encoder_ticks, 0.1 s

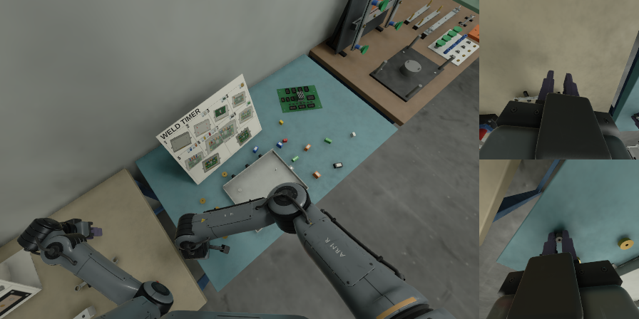R joints 52 -17 -116 77 -69 -32 94, 178 135 867, 0 0 -100, 100 5 0, 15. L joints -4 -7 62 109 1 -101 -41, 198 550 936, 0 0 -100, 38 -93 0, 22. Torso joints 607. Base. Camera 216 2 1714, 36 1 -93, 3 -100 0
2640,1849,727,2927,1264,1680,3118,15,2002,1965,2752,3286,2062,904,1580,22,607,0,0,2048

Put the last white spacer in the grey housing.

2640,1849,727,2927,1264,1680,3118,7,2002,1966,2752,3285,2062,904,1580,22,607,0,0,2048
